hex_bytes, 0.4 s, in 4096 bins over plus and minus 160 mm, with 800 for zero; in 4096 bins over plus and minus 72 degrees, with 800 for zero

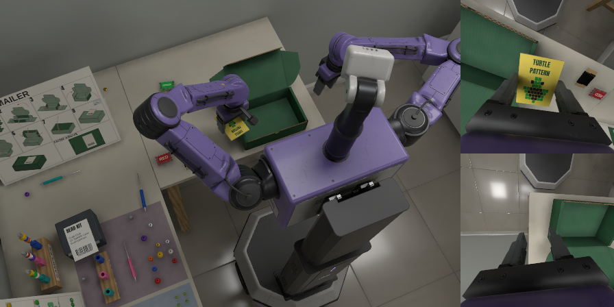R 321 1366 851, -13 99 -6, -80 -14 -59, 45. L 10 1404 733, -2 100 0, -82 -1 -57, 73. Base. Camera 2321, 0 91 40, 100 0 0

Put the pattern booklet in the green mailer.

80080080080080080084780946D81E8008068FF539800800800
